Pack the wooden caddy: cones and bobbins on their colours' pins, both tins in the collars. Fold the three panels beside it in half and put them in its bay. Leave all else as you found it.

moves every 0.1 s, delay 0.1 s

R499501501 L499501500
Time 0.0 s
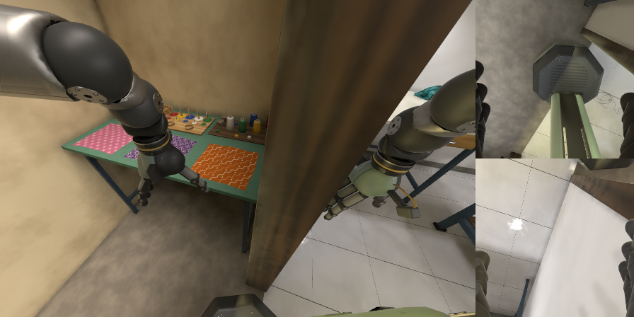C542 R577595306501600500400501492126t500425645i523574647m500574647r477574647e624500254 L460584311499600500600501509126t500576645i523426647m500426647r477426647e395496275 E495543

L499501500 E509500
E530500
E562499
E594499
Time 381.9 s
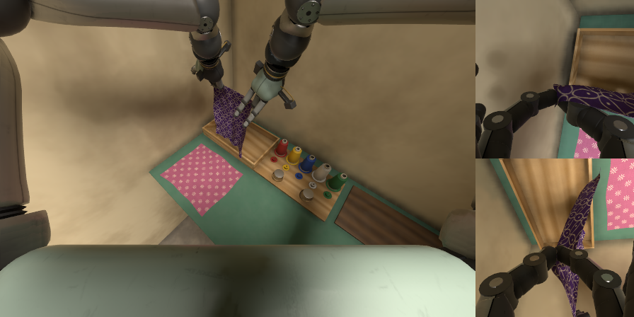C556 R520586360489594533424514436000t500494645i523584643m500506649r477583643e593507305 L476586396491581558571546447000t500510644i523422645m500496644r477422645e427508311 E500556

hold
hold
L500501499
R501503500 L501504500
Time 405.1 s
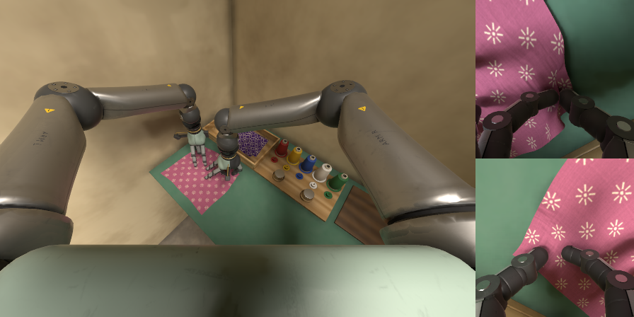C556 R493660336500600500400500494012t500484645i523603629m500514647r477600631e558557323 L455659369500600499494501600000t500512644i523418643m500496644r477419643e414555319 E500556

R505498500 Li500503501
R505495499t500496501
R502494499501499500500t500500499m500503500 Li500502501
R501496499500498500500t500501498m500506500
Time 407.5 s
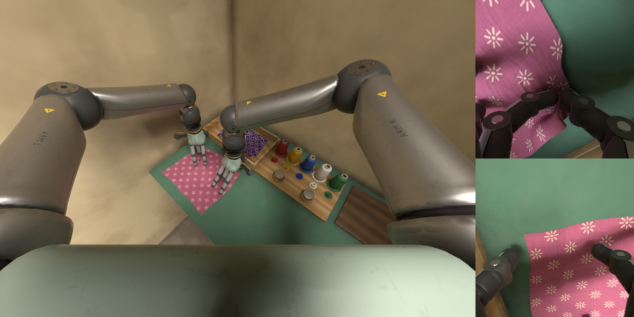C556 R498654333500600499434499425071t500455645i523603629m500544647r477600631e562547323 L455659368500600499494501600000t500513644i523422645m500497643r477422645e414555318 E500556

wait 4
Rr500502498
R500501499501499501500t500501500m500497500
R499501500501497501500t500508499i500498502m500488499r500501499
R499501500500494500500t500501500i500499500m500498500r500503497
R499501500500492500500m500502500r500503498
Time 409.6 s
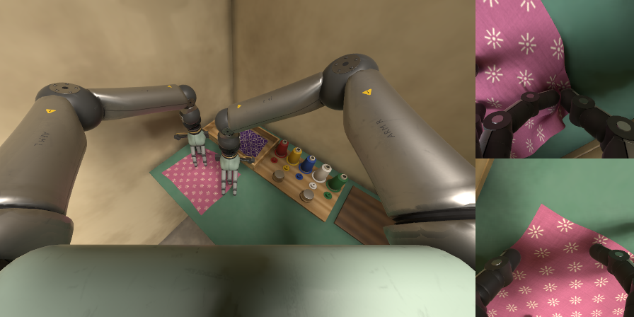C556 R494658336500600499499499400067t500457645i523602629m500542647r477603629e555544323 L455660368500600499494501600000t500513644i523422645m500497643r477422645e414555318 E500556

R498505501500492500500
R499504500501495500500
hold
hold
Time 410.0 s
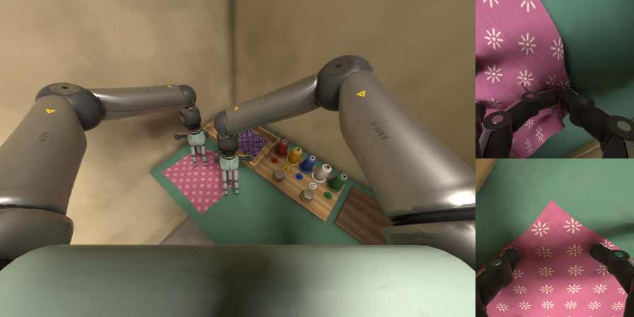C556 R494660337500600499509499400067t500457645i523602629m500542647r477603629e553545323 L455660368500600499494501600000t500513644i523422645m500497643r477422645e414555318 E500556

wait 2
R500501499
hold
R500502499
R501503499
R501504499
R501503499
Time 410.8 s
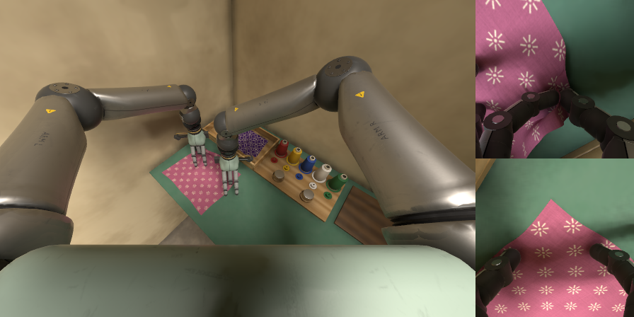C556 R493660337500600499509499400067t500457645i523602629m500542647r477603629e552545323 L455660368500600499494501600000t500513644i523422645m500497643r477422645e414555318 E500556

R501503499
R501504499
Rt500500499m500499500
R501503499t500505500m500492500r500499501
Rt500512499i500495505m500481498r500495504
Rt500519497i500494505m500471495r500494505
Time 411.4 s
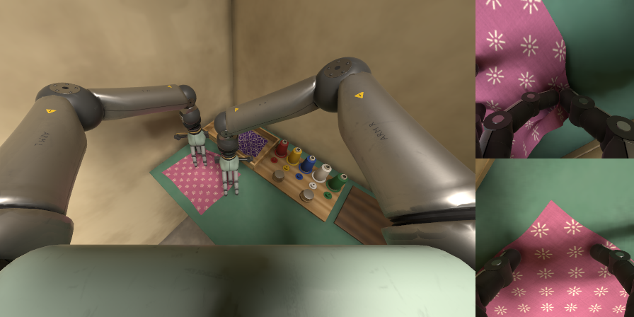C556 R493661337500600499509499400066t500458645i523602629m500541646r477602629e552546323 L455660369500600499494501600000t500513644i523422645m500497643r477422645e414556318 E500556

Ri500494505m500475495r500494505
Rt500501500i500503498m500507502r500504497
R500502497t500490502i500506495m500519504
R501500499500500500500t500486502m500519503
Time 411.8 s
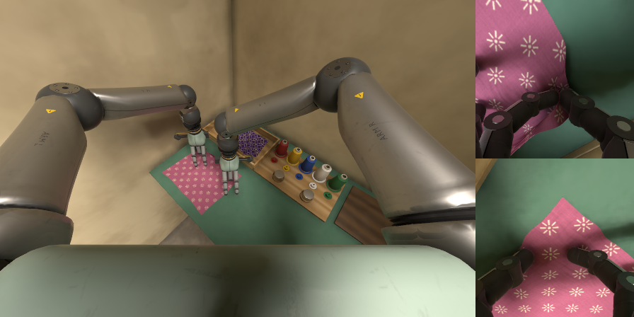C556 R494661337500600500509500400036t500470643i523599633m500524645r477600632e552546323 L455660368500600499494501600000t500513644i523422645m500497643r477422645e414555318 E500556

R501501500t500486502m500515502
Rt500490501m500512501
Rt500492500m500510501
Rm500509501
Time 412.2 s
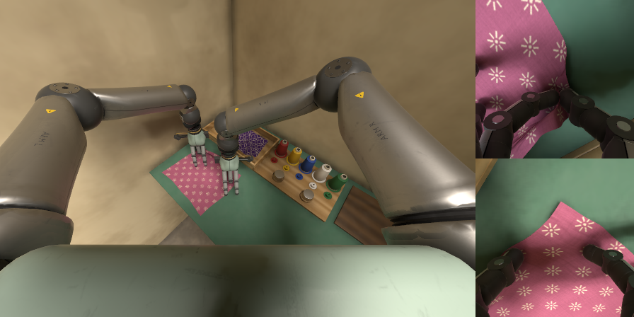C556 R494661337500600500509500400059t500459645i523603629m500536646r477603629e552546323 L455659368500600499494501600000t500513644i523422645m500497643r477422645e414555318 E500556

Rm500508501
Rt500496500
Rt500497500m500508501
Rt500498500
hold
Rt500499500
R500503499m500508501
Rt500499500
hold
Rt500499500
hold
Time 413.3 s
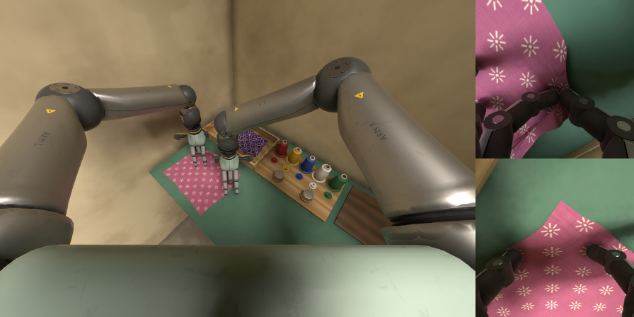C556 R494661338500600499509499400062t500460645i523603629m500539647r477603629e552546323 L455660368500600499494501600000t500513644i523422645m500497643r477422645e414555318 E500556

hold
Rt500499500
hold
hold
hold
hold
hold
Rt500499500
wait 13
Rm500506500
hold
hold
Rm500506501
R501503498
hold
hold
hold
hold
hold
hold
hold
Rm500505502
hold
R500504498
R500504498
hold
R501503498t500498501
Rm500506501
hold
Rt500498500
hold
hold
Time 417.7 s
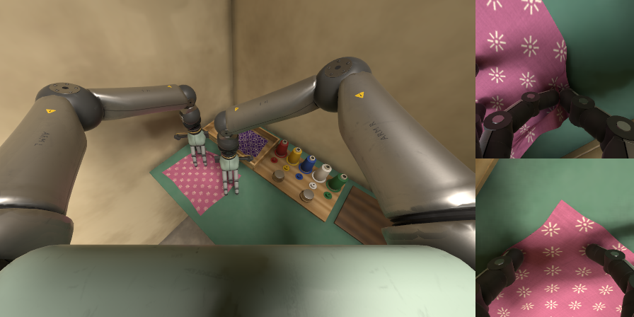C556 R494660337500600499509499400061t500460645i523603629m500538647r477603629e552546323 L455660368500600499494501600000t500513644i523422645m500497643r477422645e414556318 E500556

Rm500507500
hold
hold
hold
hold
Rt500498499
hold
hold
hold
R500503498
hold
hold
Rt500498501
hold
R501504498
hold
R501503498
hold
hold
Rt500499500
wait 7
Rm500506501
hold
hold
hold
hold
hold
R500504498t500499500
hold
R500503498
Rm500506502
hold
hold
hold
hold
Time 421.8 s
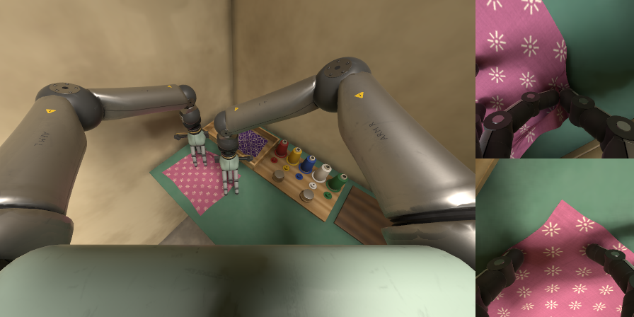C556 R494660338500600499509499400060t500460645i523603629m500538647r477603629e552546323 L455660368500600499494501600000t500513644i523422645m500497643r477422645e414555318 E500556

R501503498
hold
Rm500507500
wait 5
R500503498
hold
hold
hold
R501504498m500506500
hold
R501503498
hold
Rm500506501
hold
hold
hold
hold
R500504498
hold
R501503498
Rm500505502
hold
hold
hold
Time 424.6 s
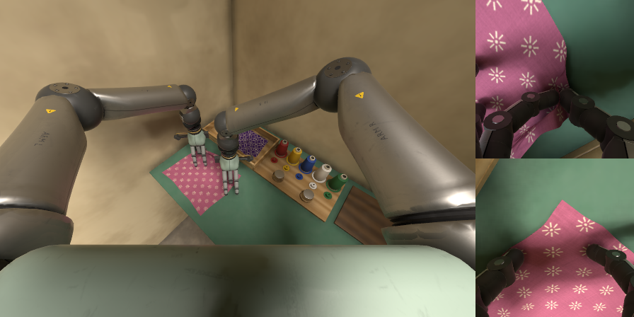C556 R494660338500600499509499400060t500460645i523603629m500538647r477603629e552546323 L455659368500600499494501600000t500513644i523422645m500497643r477422645e414555318 E500556

hold
hold
R500503498
hold
hold
Rm500506500
hold
hold
hold
hold
hold
Rt500498501
R501503498
hold
Rt500498500
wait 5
R500504498
hold
R500503498m500506501
hold
hold
Rt500498499
hold
hold
hold
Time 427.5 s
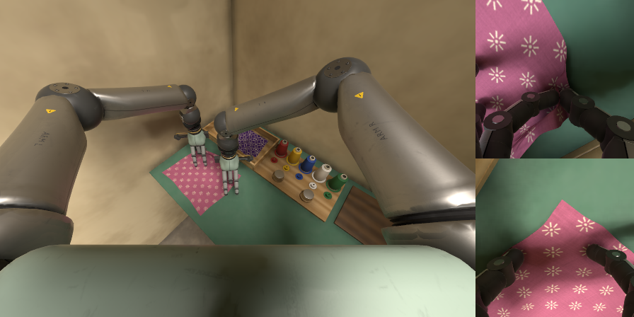C556 R493660337500600499509499400061t500460645i523603629m500538647r477603629e552546323 L455659368500600499494501600000t500513644i523422645m500497643r477422645e414555318 E500556

hold
hold
Rt500498501
hold
hold
hold
hold
hold
hold
Rt500499500
hold
hold
hold
Rm500506502
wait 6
R501503498m500506500
hold
hold
hold
hold
R500503498
hold
hold
hold
hold
hold
R501504498
hold
R500503498
hold
hold
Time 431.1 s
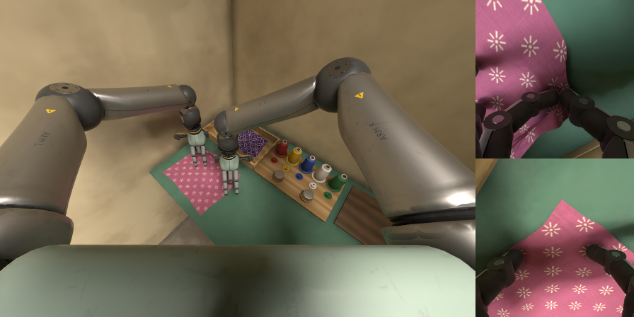C556 R493660338500600499509499400060t500461645i523603629m500539647r477603629e552546323 L455659368500600499494501600000t500513644i523422645m500497643r477422645e414555318 E500556

hold
Rm500507501
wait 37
Rt500500501
hold
hold
Rt500499500
hold
hold
hold
hold
Rt500498499
hold
hold
Rt500497500
Rm500506501
hold
hold
hold
hold
Rt500498501
hold
hold
hold
hold
hold
hold
R501503498
hold
hold
Rt500499500
hold
hold
hold
Rt500498499
hold
hold
hold
hold
hold
hold
Rt500499501
hold
R500504498
hold
R501503498
hold
hold
hold
hold
hold
hold
hold
Rt500498500
hold
hold
hold
hold
hold
hold
hold
hold
hold
hold
hold
hold
hold
hold
hold
hold
hold
hold
hold
hold
hold
hold
hold
hold
hold
hold
hold
hold
Rm500507500
Rt500498499
hold
hold
R500503498
Rm500506501
hold
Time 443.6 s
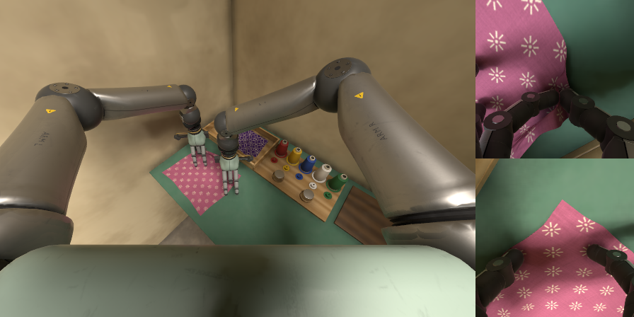C556 R494661338500600499509499400061t500460644i523603629m500539646r477603629e552546323 L455659368500600499494501600000t500512644i523422645m500497643r477422645e414555318 E500556

Rt500498501
R501504498
hold
R501503498m500506502
hold
hold
hold
hold
R500503498
hold
Rt500499501
hold
hold
hold
hold
Rt500498500
Rm500506500
hold
hold
Rt500498499
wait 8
R501504498
Rt500498501
R500503498m500506501
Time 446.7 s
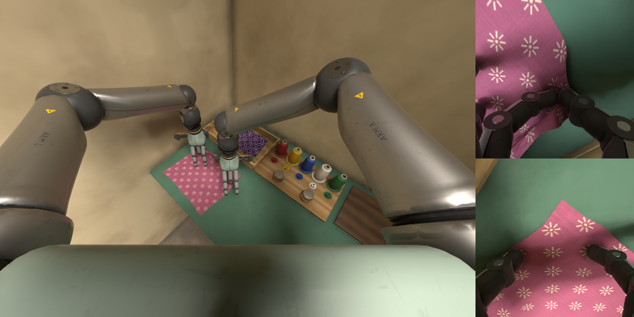C556 R494661338500600499509499400061t500460645i523603629m500539646r477603629e552546323 L455659368500600499494501600000t500512644i523422645m500497643r477422645e414555318 E500556

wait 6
Rm500506502
hold
R501503498t500498500
hold
R500503498
hold
hold
Rm500506500
hold
hold
hold
Rt500498499
hold
R501503498
hold
hold
hold
Rt500498501
hold
R500504498
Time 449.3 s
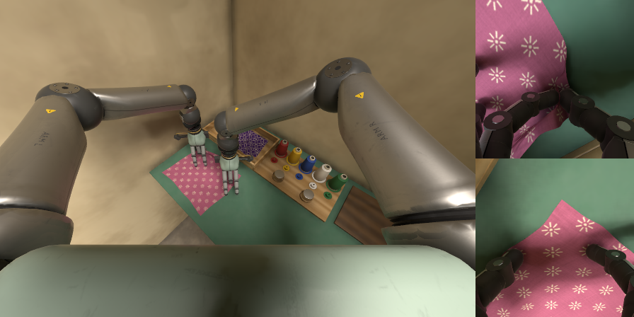C556 R494661337500600499509499400061t500460645i523603629m500538647r477603629e553546323 L455659368500600499494501600000t500512644i523422645m500497643r477422645e414555318 E500556

hold
R500503498
Rm500507501
Rt500499500
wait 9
Rt500499500
hold
hold
hold
hold
hold
hold
hold
hold
Rt500499501
hold
hold
hold
R501503498
hold
hold
hold
Rt500498499
hold
hold
hold
hold
hold
hold
hold
hold
Rt500498501
R500504498
hold
R501503498
hold
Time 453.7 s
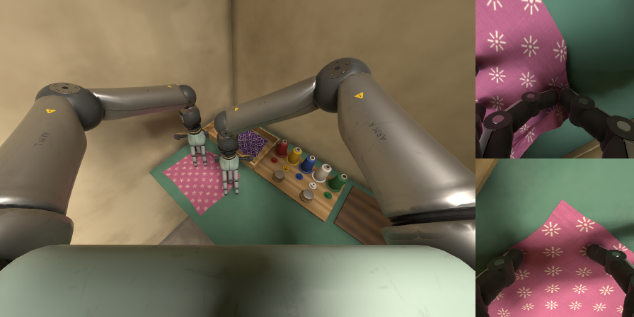C556 R494661338500600499509499400061t500460645i523603629m500539647r477603629e552546323 L455660368500600499494501600000t500512644i523422645m500497643r477422645e414555318 E500556

hold
hold
hold
Rt500498500
Rm500506502
hold
hold
R500503498m500507501
hold
hold
Rm500507500
Rt500498499
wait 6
Rt500498501
hold
hold
hold
hold
Rt500499500
hold
R501503498
hold
Rm500506500
hold
